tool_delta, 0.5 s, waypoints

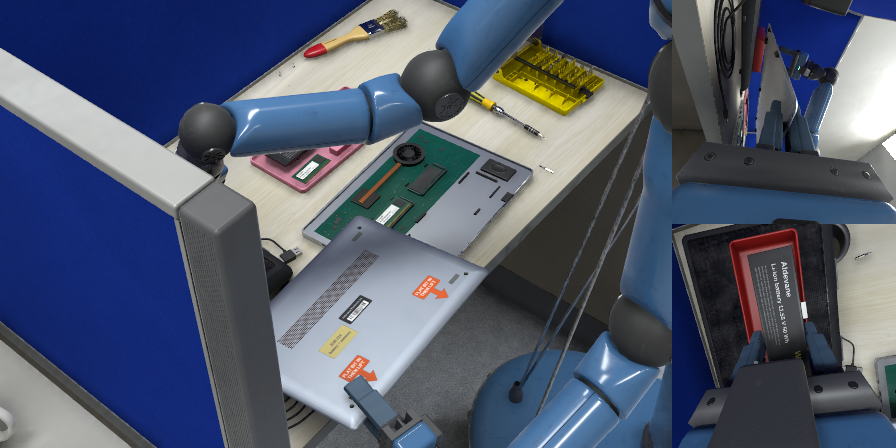R -285 1116 1115, -33 91 23, 66 5 75, 53. L -29 1141 812, -61 -17 78, 9 -99 -14, 11. Base. Camera 1229, -4 72 70, 100 5 0

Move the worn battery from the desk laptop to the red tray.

R504482524501501501489 L499501500499500500489 B500500500
